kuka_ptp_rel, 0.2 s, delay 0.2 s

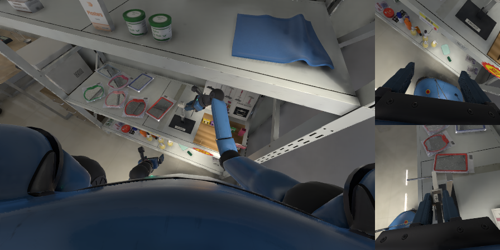R joints -15 22 90 38 -87 126, 580 56 1063, 17 67 -72, 97 -25 0, 24. L joints 4 -49 135 0 -54 -171, 263 228 948, 53 4 -85, 20 -98 8, 94. Torso joints 801. Base. Camera 95 7 1709, 48 5 -88, 11 -99 0

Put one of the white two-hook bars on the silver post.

R: PTP_REL {A1 -0.42, A2 1.79, A3 -3.71, A4 0.18, A5 2.07, A6 -0.42}
R: GRIP(0.0)
L: PTP_REL {A1 -0.19, A2 -0.24, A3 0.10, A4 -0.14, A5 0.21, A6 0.24}
